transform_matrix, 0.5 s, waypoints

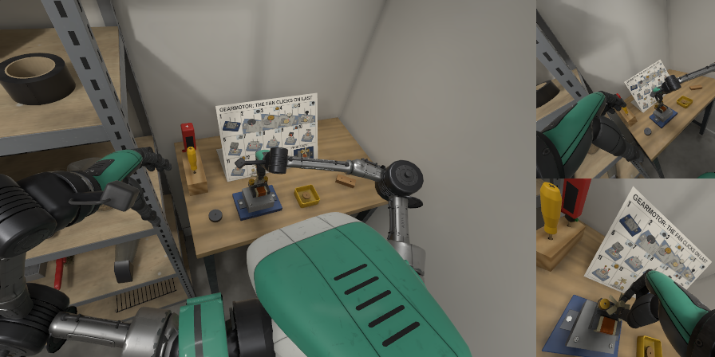R 546 -11 142, 4 2 -100, 100 -5 4, 2, tips 15 33 124, 16 56 126, 6 45 63, -10 43 56, -22 41 51. L 277 253 458, 14 -37 -92, -96 17 -21, 90, tips 15 6 125, 21 -99 125, 4 -100 125, -12 -100 122, -28 -99 105. Base. Camera -21 163 850, 59 -22 -77, -22 -97 11
right matrix: 0.049 0.998 0.042 0.546 0.999 -0.050 0.017 -0.011 0.019 0.042 -0.999 0.142; gripper: 0.002; thumb: 0.015 0.033 0.124; index: 0.016 0.056 0.126; middle: 0.006 0.045 0.063; ring: -0.010 0.043 0.056; little: -0.022 0.041 0.051
left matrix: -0.232 -0.963 0.138 0.277 -0.915 0.168 -0.367 0.253 0.330 -0.211 -0.920 0.458; gripper: 0.090; thumb: 0.015 0.006 0.125; index: 0.021 -0.099 0.125; middle: 0.004 -0.100 0.125; ring: -0.012 -0.100 0.122; little: -0.028 -0.099 0.105
base: 0.000 0.000 0.000

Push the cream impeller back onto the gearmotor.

right matrix: 0.050 0.998 0.042 0.546 0.999 -0.050 0.017 -0.011 0.019 0.041 -0.999 0.135; gripper: 0.000; thumb: 0.016 0.046 0.120; index: 0.018 0.043 0.121; middle: 0.006 0.044 0.063; little: -0.021 0.041 0.052
left matrix: -0.232 -0.963 0.137 0.277 -0.915 0.168 -0.367 0.253 0.330 -0.211 -0.920 0.458; thumb: 0.015 0.005 0.125; ring: -0.012 -0.099 0.122; little: -0.028 -0.100 0.105
